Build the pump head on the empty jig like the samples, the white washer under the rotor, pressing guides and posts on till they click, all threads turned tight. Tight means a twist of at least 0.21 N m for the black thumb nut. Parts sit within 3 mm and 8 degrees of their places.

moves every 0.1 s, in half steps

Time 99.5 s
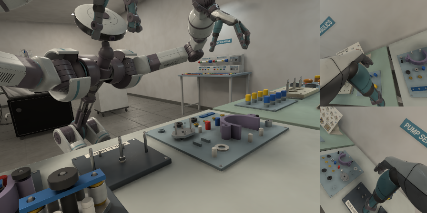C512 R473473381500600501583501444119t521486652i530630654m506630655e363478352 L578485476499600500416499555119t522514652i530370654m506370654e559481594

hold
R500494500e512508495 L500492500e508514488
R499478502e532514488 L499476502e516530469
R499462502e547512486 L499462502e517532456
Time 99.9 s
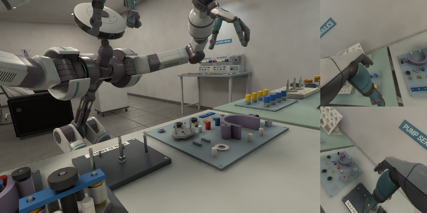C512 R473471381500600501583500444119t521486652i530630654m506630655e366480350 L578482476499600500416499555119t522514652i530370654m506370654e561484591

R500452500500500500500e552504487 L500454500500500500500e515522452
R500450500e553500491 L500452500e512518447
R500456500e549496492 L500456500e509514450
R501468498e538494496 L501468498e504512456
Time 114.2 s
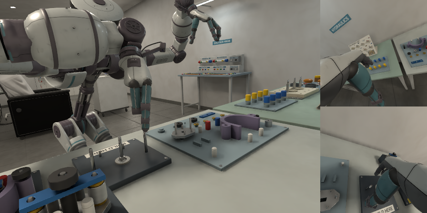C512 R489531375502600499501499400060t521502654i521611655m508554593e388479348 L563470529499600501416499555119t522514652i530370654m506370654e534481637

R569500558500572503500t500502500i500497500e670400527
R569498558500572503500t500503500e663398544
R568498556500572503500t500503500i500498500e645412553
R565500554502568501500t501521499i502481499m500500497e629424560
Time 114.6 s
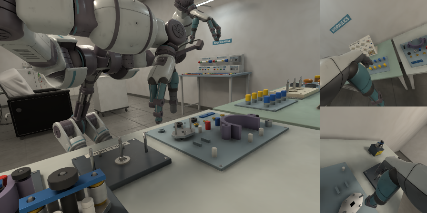C512 R502532386501600499455500411056t522505654i521608655m508554593e422460356 L563470529499600501416499555119t522514652i530370654m506370654e534481637

R557502547502560501500t500500499i500499500m500500501e605432560
R545502537502548501500t500503500i500499500m500500501e579436556
R529506525502534501500t499493500i499509500e552452543
R517512514501518498500t500496500i500505500e529468528
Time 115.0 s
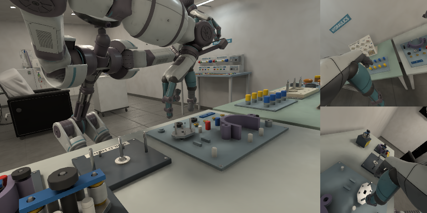C512 R514532396499600499421499438047t522511653i522604655m508554593e440447368 L563470529499600501416499555119t522514652i530370654m506370654e534481637

R508516507501506498500e515482516
R503510500t500498500e506484511
R500506500e503486508
hold
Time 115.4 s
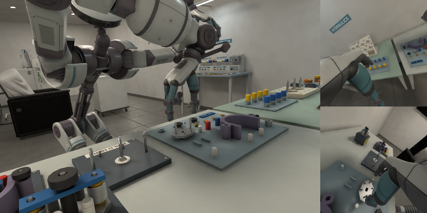C512 R515535397500600500419500441052t521508653i522607655m508554593e442443371 L563470529499600500416499555119t522514652i530370654m506370654e534481637

hold
hold
R501520498500502500500
R503536500
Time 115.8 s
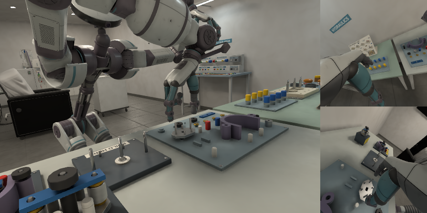C512 R515537397500600500419500441052t521508653i522608655m508554593e443443371 L563470529499600500416499555119t522514652i530370654m506370654e534481637

R503534500
R501520498
R500508500
hold
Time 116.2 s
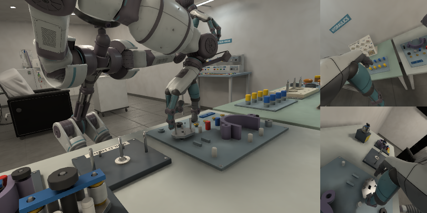C512 R516542397500600500419500441052t521508653i522608655m508554593e444446371 L563470529499600500416499555119t522514652i530370654m506370654e534481637

hold
hold
Rt500502500
Rt500505500i500497500
Rt500505500
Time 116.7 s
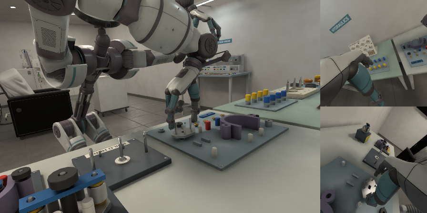C512 R516542397500600500419500441049t521511653i522606655m508554593e444446371 L563470529499600500416499555119t522514652i530370654m506370654e534481637

Rt500505500i500497500
Rt500504500i500497500
Rt500504500i500497500
Rt500504500i500496500
Rt500499500i500500499
Rt500505500i500495500m500500498
Rt501510499i501490499m500499496
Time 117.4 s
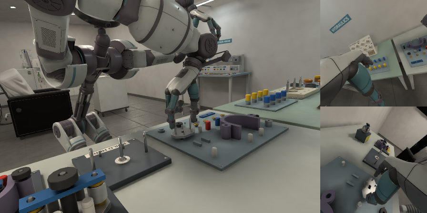C512 R515542397500600500419500441044t521515653i522603654m508554593e444446371 L563470529499600500416499555119t522514652i530370654m506370654e534481637

R500498500t501514499i501487500
R497478497m500500496
R491456492t500515498i501485499m500500496
R469440475m500500496e451466489
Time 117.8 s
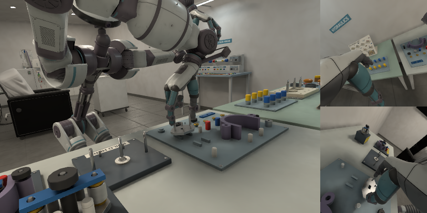C512 R515537396500600500419500441041t522517653i522602655m508554588e442444370 L563470529499600500416499555119t522514652i530370654m506370654e534481637

R443436456m500500496e422466477
R422448437m500500496e400478466
R410466427e388492461
R407472421m500500496e383498464
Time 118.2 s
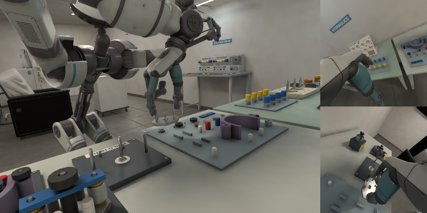C512 R502527386501600500419501441040t521517653i521601655m508554583e422439363 L563470529499600500416499555119t522514652i530370654m506370654e534481637

R408472422e383504469
R410472427e386510475
R416476432m500502498e392514480
R431488442499498502500e414518486
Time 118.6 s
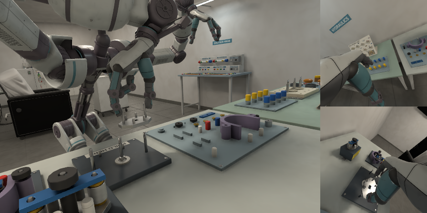C512 R480520367501600501419501441041t521517653i521601655m508554580e396442357 L563470529499600500417499555119t522514652i530370654m506370654e534482637

R449504455e440520490
R471518475
R489526491e492526491
R500520497e501526490
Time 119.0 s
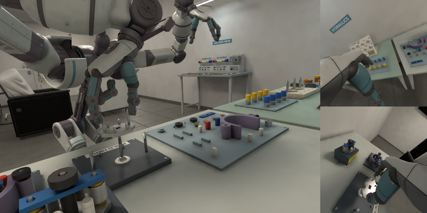C512 R472523361500600500420500440041t521517653i521601655m508556579e387447355 L563470529499600500416499555119t522514652i530370654m506370654e534482637

R500510500e504522493
R500502500e501512496
R500502500
hold
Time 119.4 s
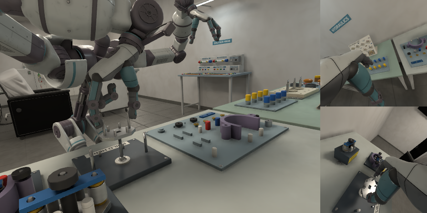C512 R472525361500600500420500440041t521517653i521601655m508556579e387450354 L563470529499600500416499555119t522514652i530370654m506370654e534481637

hold
hold
R503506503499500502500
R506518502499500504500
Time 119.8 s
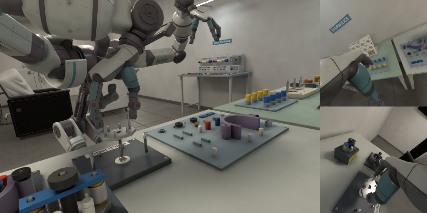C512 R472525361500600500420500440041t521517653i521601655m508556579e388450354 L563470529499600500416499555119t522514652i530370654m506370654e534481637

R504538501
R503554500
R500558500
R498552499e511516496
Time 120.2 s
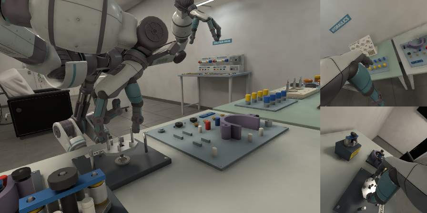C512 R473536361498600499420498440041t521517653i521601655m508556579e392454353 L563470529499600500416499555119t522514652i530370654m506370654e534481637

R499536502
R499518502
R500506500
hold
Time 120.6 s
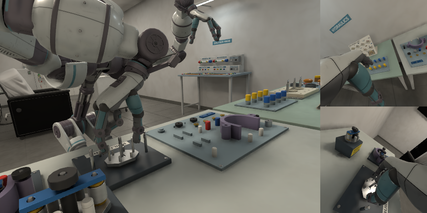C512 R473541361498600499420498440041t521517653i521601655m508556579e393455352 L563470529499600500416499555119t522514652i530370654m506370654e534482637

hold
R500500500t500511499i501489499
Rt500504500i500496500
Rt500499500i500501500
hold
Rt500499500i500501500
Rt500499500
Rt500498500i500502500
Rt500497500i500502500
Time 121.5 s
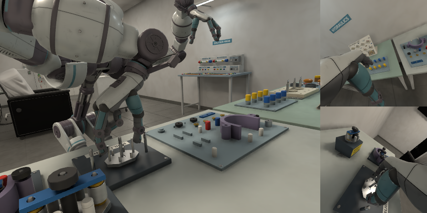C512 R473541361498600499420498440046t521514653i521605655m508556579e392455352 L563470529499600500416499555119t522514652i530370654m506370654e534482637

R500498500t500498500
R500486500t500498500i501500500m500499505
R500472500i500499500m500498509
R500460500m500498509
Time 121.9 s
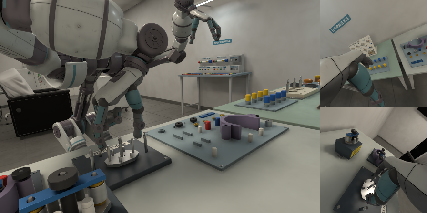C512 R473538361498600499420498440047t521512653i522605655m508555583e392454353 L563470529499600500416499555119t522514652i530370654m506370654e534482637

R499454502m500500508
R500460500m500500506e493482505
R500476500e496484505
R500490500m500500502
